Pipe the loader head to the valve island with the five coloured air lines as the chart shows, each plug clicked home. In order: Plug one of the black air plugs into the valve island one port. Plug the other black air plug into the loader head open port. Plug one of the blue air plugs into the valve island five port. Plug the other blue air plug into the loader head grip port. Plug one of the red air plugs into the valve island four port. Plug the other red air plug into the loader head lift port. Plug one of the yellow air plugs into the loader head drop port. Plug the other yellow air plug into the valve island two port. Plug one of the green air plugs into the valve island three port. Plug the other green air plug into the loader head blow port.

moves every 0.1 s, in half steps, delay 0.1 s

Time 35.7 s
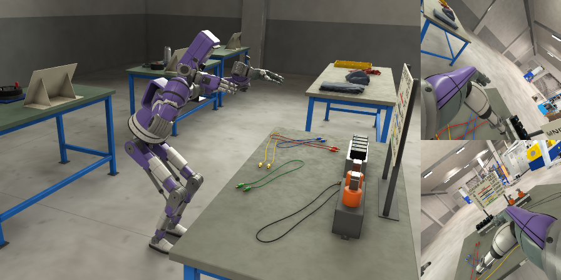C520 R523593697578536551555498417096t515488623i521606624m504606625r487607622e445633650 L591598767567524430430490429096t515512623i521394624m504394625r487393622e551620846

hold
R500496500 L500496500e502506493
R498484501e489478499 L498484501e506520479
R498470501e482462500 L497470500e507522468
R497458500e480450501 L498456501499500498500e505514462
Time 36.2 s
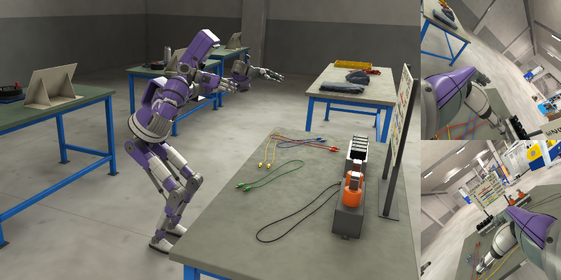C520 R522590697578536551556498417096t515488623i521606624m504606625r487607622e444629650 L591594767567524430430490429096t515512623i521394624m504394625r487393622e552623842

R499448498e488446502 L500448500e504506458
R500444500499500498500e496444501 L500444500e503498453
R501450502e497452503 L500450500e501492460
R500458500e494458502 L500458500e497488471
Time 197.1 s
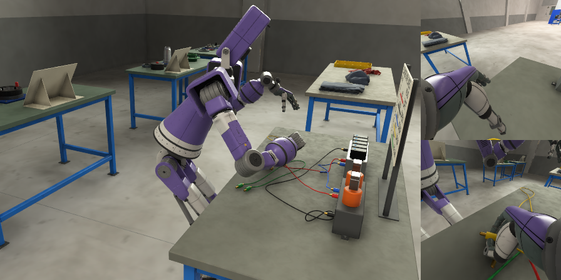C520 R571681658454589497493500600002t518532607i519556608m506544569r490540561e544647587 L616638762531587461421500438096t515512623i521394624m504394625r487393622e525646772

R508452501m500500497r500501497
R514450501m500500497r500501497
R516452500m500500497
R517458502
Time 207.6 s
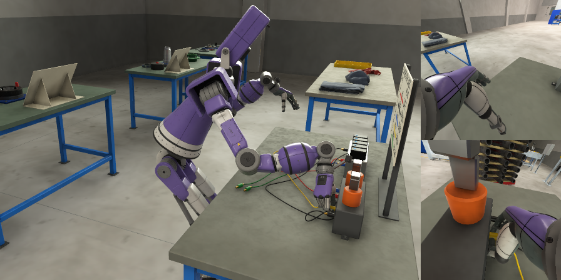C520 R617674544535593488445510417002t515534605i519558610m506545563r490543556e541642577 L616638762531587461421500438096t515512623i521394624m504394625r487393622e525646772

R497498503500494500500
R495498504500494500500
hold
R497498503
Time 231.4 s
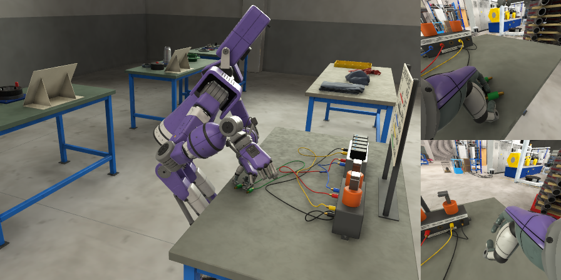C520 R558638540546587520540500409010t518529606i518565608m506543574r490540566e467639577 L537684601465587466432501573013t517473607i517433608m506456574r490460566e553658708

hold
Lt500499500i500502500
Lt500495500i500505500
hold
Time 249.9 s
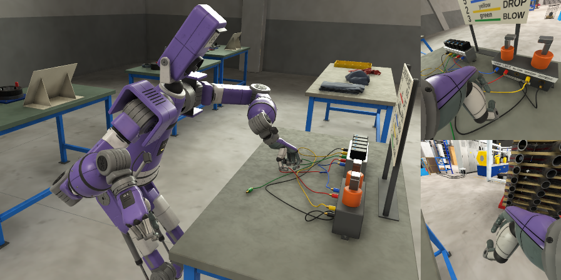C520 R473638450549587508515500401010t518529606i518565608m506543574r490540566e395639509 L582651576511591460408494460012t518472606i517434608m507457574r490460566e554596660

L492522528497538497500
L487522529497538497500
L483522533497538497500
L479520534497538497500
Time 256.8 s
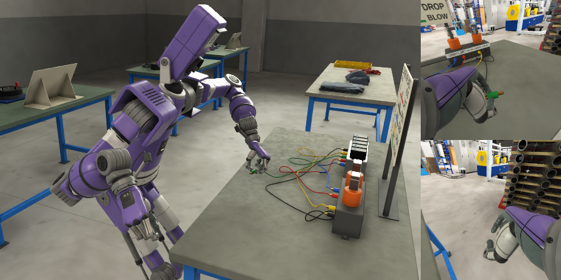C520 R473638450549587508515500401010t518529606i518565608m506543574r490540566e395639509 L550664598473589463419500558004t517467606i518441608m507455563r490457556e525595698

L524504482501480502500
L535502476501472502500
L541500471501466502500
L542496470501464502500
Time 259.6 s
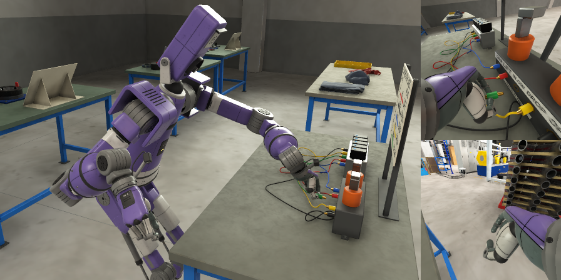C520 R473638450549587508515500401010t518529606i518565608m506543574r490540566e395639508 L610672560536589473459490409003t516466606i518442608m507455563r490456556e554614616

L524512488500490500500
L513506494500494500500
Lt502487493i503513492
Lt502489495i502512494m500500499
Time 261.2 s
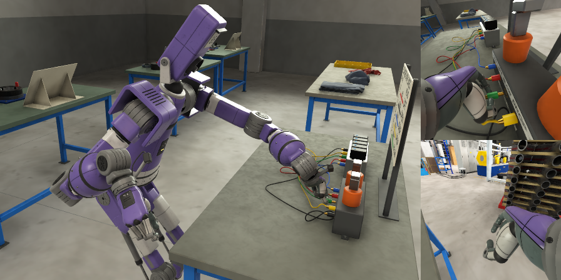C520 R473639450549587508515500401010t518529606i518565608m506543574r490540566e395639509 L616673558539590479471490405004t517466606i519442609m507455563r490456556e551614606

L507500496
L507500496
L506500495
L506500498
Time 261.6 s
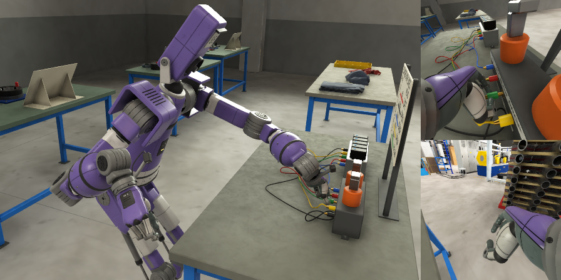C520 R473638450549587508515500401010t518529606i518565608m506543574r490540566e395639509 L618673557538590479471490405004t517466606i519442609m507455563r490456556e550613603

L507498499
L506500498t502490495i502511494
Lt503488494i502513492
Lt503486493i501515491
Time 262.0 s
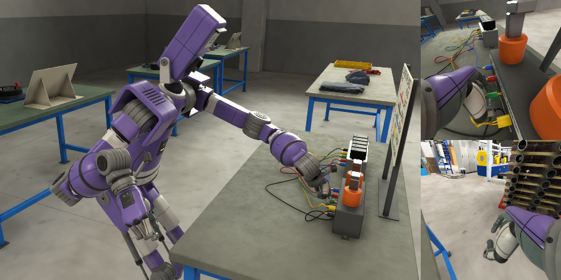C520 R473638450549587508515500401010t518529606i518565608m506543574r490540566e395639509 L618673557539590479471490405003t517466606i522442608m507455563r490456556e550613603

Lt503485492i500516490
Lt503483491i500517490
Lt503482490i501518489
Lt503486493i503514492
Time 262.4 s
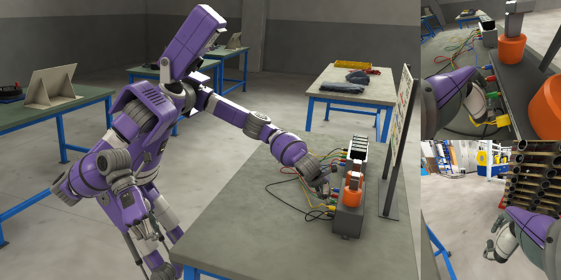C520 R473638450549587508515500401010t518529606i518565608m506543574r490540566e395639509 L619673557539590478471490405003t516466606i518442608m507455563r490456556e550613602

Lt503491496i502510495m500500499r500500499
Lt503492496i502509496
hold
L504500499498496501500t502490496i501510495r500500501
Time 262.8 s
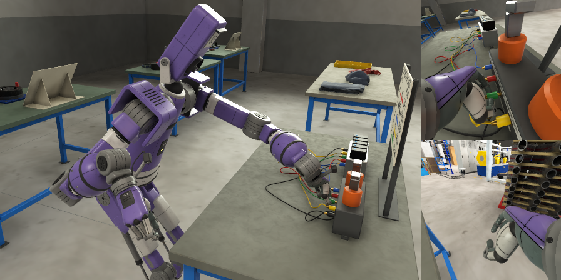C520 R473638450549587508515500401010t518529606i518565608m506543574r490540566e395639509 L619673557539590479471490405004t517466606i520442609m507455562r490456555e550613602

L510500497500494503500t502489494i501512493m500500501
L513498494501494502500t503487493i502514492
L513498494500494500500t504485492i503515491
L516498492500492500500t504484492i503516490
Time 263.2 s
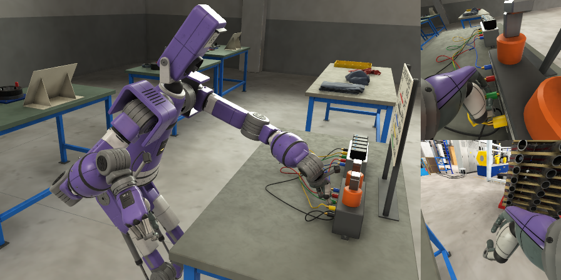C520 R473638450549587508515500401010t518529606i518565608m506543574r490540566e395639509 L620673556538590480475489404003t515466606i518442608m507455563r490456556e547612596

L516498494500492500500t505482491i504518489
Lt506483491
Lt505483491
Le494496490
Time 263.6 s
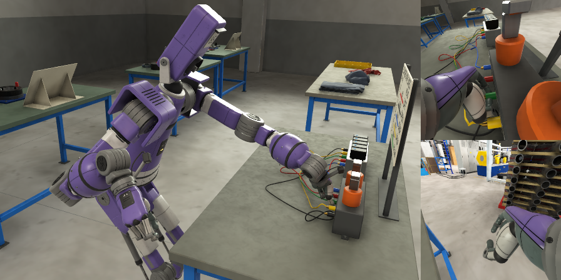C520 R473638450549587508515500401010t518529606i518565608m506543574r490540566e395639509 L621673556539590482479489403003t514466605i518442608m507455563r490456556e541610586

hold
hold
hold
hold
Lt506488494i503512493m500501502r500502502e505500506
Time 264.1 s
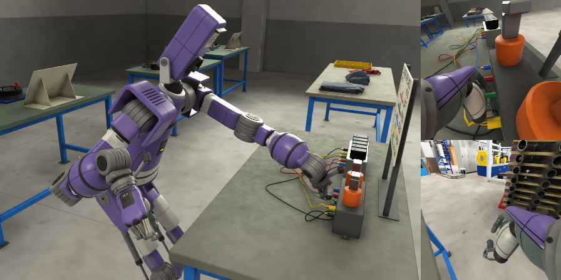C520 R473638450549587508515500401010t518529606i518565608m506543574r490540566e395639508 L621673556539590482479489403002t513465605i518442608m507455563r490456556e540610585

L504496499t505498499i501502498m500502507r500501505
Lt504505502i498495499m500500508r500503507
Lt503506503i495494500m500500506r500501506
L503498503t502506502i497495499m500500505r500501505
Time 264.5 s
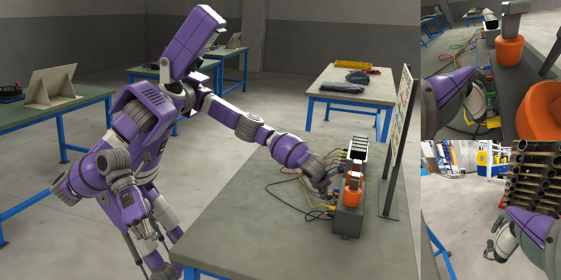C520 R473638450549587508515500401010t518529606i518565608m506543574r490540566e395639508 L622673555539590482479489403006t517468606i519438608m507456570r490459562e541610586

Lt501504500i498496500
Li499496500
Li498496501
Lt500502500
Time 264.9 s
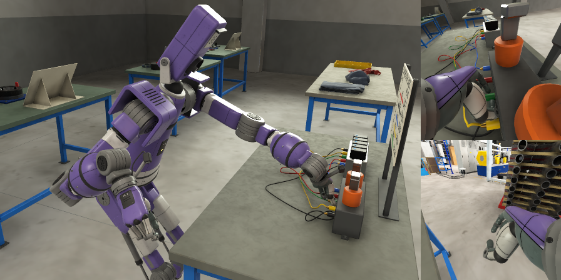C520 R473638450549587508515500401010t518529606i518565608m506543574r490540566e395639508 L622672556539590482479489403011t518471606i518436607m507456574r490459566e542610586

L500500500
L498500501500498500500t499502500
hold
L501502502500500500500t499501500
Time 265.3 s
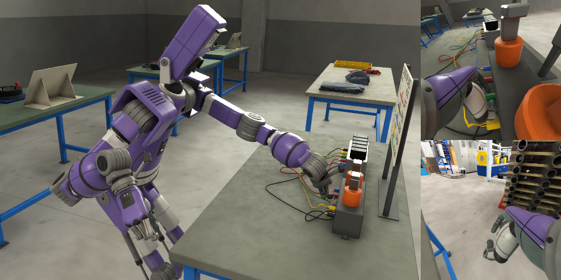C520 R473638450549587508515500401010t518529606i518565608m506543574r490540566e395639508 L622672556539590482480490403012t519472606i517434607m507456574r490459566e542610587

Lt499500500i499499501
Rt500497500i500502500 L501500502t498505501i498494501
Rt499492500i499508499 L497488503t497512500i497487500
Rt498488501i498513500 L491474505t495518503i495479502
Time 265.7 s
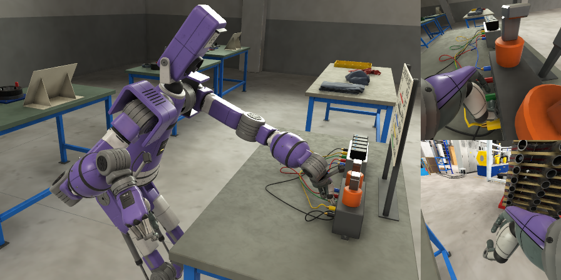C520 R473639450549587508515500401012t518527606i518567608m506543574r490540566e395639508 L621672556539590482480490403015t518474606i517432608m507456574r490459566e544610590

Rt497486508i498516509 L486466509t497518509i495474509
Rt498485514i498516517 L475452511t499512514i498482515
Rt499481515i499516514 L462436514t501513514i501489512
Rt502481509i500512507 L451428520t502515508i503496507
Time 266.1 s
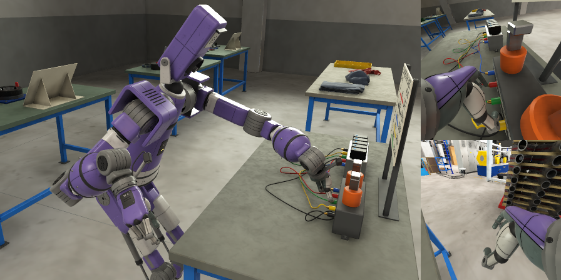C520 R473638450549587508515500401042t515509618i514589622m506543574r490540566e395639508 L617663558540590482479490403052t514495619i513402622m507456574r490459566e552608605

Rt502483502i501514500 L447424524t503515502i502496502
Rt500490499 L447424524t500508499i501495499
L450432521t499504499e516470541
L454438517e515448534
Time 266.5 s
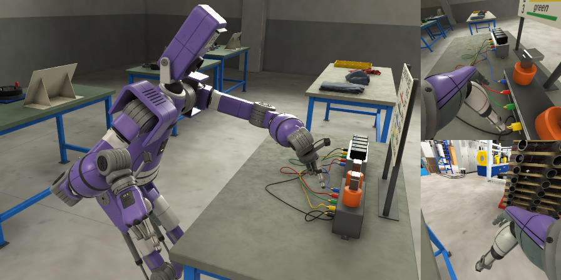C520 R473638450549587508515500401070t516489623i515605624m506543574r490540566e395639508 L606647562540590482479489403070t516511623i515398625m507456574r490459566e557603617

Rt500499500 L459444516501502502500e513434528
Rt500499500 L465452514e508438522
L472460513e504446515
L484476508e502464509
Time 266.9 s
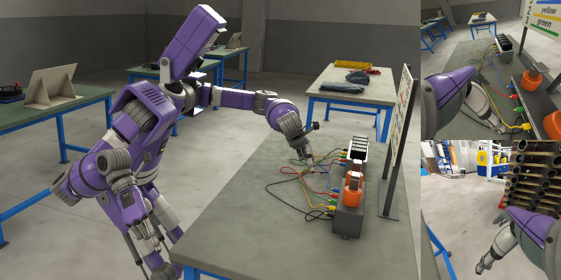C520 R473638450549587508515500401072t515488623i515605624m506543574r490540566e395639509 L597636566540590481478490403071t515513623i515398625m507456574r490459566e559590622

L494490502
hold
hold
hold
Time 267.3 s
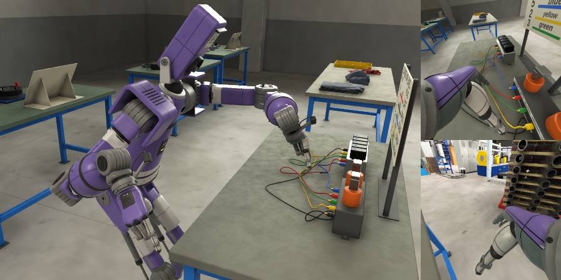C520 R473639450549587508515500401072t515488623i515605624m506543574r490540566e395639509 L596633566539590482478490403071t515513623i515398625m507456574r490459566e559588622

hold
hold
hold
hold
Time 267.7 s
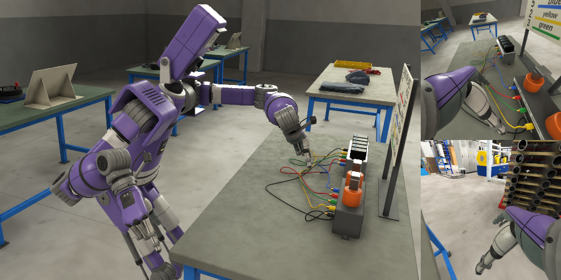C520 R473638450549587508515500401072t515488623i515605624m506543574r490540566e395639509 L596633566539590482478490403071t515513623i515398625m507456574r490459566e559588622

hold
hold
hold
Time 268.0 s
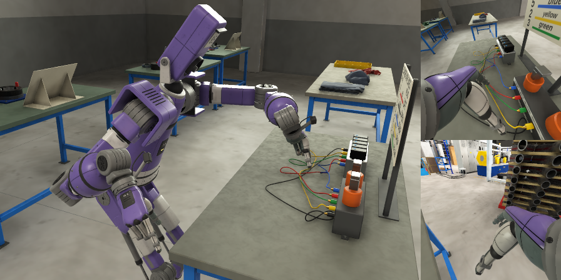C520 R473638450549587508515500401072t515488623i515605624m506543574r490540566e395639509 L596633566539590482478490403071t515513623i515398625m507456574r490459566e559588622

hold
hold
hold
hold
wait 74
done
